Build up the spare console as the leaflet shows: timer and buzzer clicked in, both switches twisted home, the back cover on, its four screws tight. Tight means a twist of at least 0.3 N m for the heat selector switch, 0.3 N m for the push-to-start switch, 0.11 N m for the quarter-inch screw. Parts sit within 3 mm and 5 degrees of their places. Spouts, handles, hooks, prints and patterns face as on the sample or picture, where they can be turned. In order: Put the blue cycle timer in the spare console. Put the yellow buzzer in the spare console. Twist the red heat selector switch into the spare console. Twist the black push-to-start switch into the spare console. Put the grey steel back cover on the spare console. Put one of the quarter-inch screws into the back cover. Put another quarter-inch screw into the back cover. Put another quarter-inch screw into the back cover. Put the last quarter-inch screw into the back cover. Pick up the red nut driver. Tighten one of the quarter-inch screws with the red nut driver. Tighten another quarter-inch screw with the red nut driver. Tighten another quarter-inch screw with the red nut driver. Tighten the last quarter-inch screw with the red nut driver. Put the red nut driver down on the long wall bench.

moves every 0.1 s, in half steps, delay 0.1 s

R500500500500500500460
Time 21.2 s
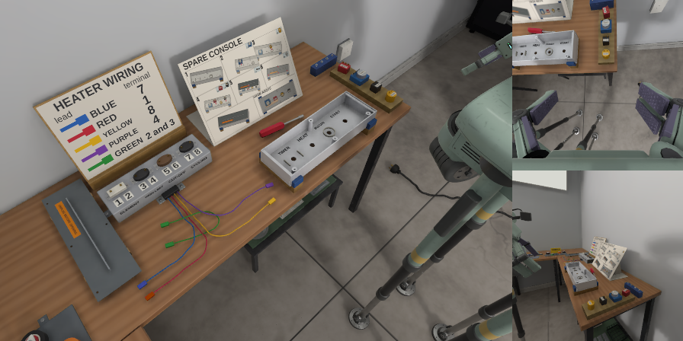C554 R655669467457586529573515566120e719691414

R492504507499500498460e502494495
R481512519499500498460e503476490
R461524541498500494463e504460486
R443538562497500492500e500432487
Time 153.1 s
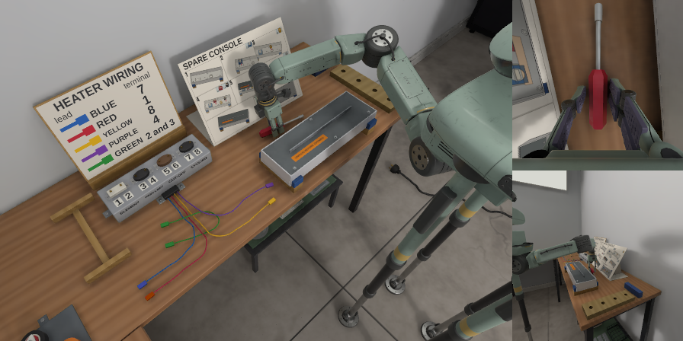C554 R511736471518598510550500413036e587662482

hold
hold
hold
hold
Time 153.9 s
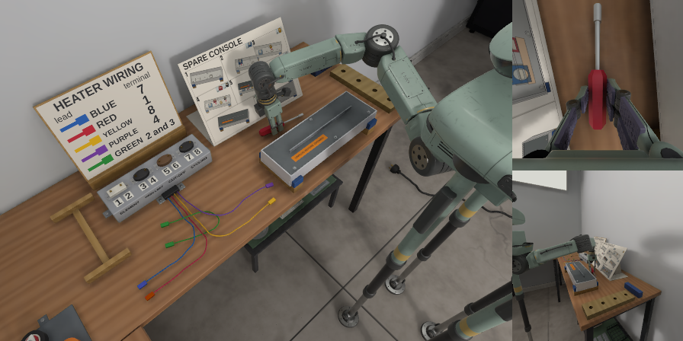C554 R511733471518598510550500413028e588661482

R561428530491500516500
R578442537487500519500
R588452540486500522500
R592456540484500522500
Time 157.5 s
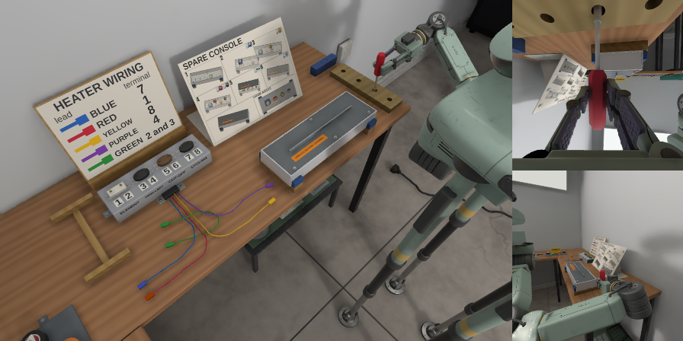C554 R608707517420534451552500414028e678712463

R503508501504500494500
R503502501508500487500e513466500
R503496501515500476500e521440499
R505496502522500465500
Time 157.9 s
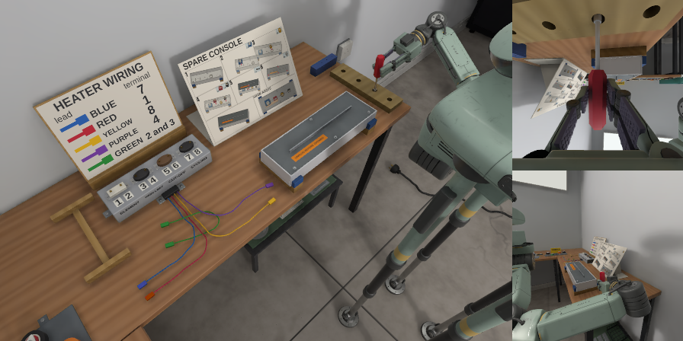C554 R608708517422540452552500415028e679710463

R508496506526500457500
R508496506526500459500e518414496
R506496504524500460500e518408490
R508496504524500460500
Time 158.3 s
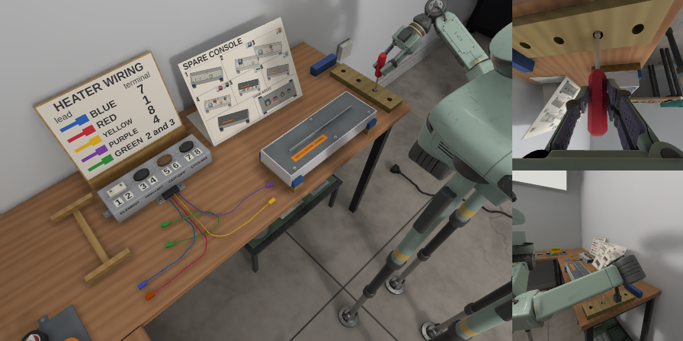C554 R609708518436566461552500415029e682696463

R506496504524500460500
R506498504524500460500
R505496502526500459500
R505496502524500460500
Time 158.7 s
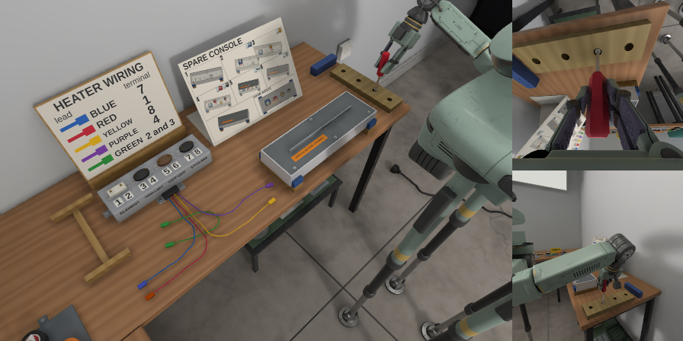C554 R610707518458587474552500415029e683681462

R503498501525500462500
R501498502523502463500
R500498500523502463500
R497498499522500465500
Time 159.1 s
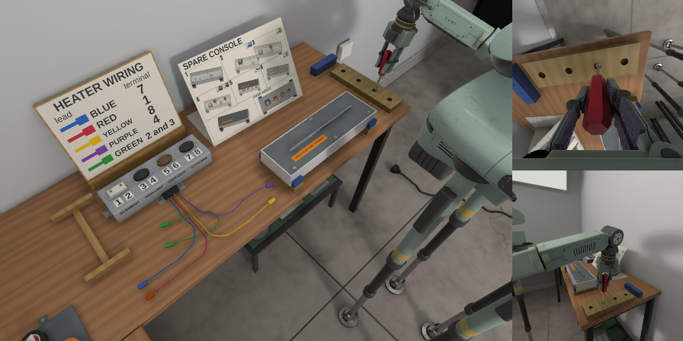C554 R610707518483598490552500414028e682669461

R497498499516500473500
R501498502509500484500
R503500503506500492500
R503500501
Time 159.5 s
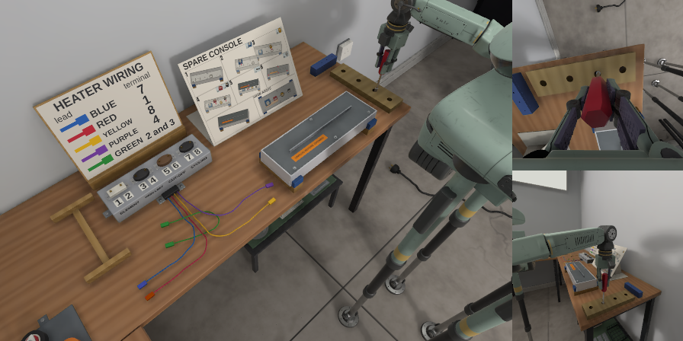C554 R610707518499600499552499414028e679661461

hold
hold
R503482501
R501458502501498497500
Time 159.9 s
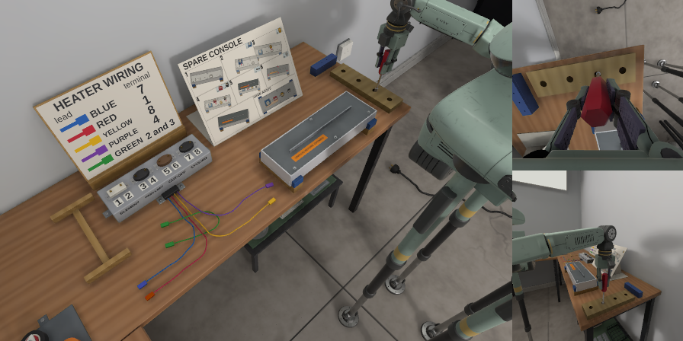C554 R610706518499600499552500415028e678660461

R499424498502492499500
R496404493500480500500
R493418486500454500500
R490444478500430500500
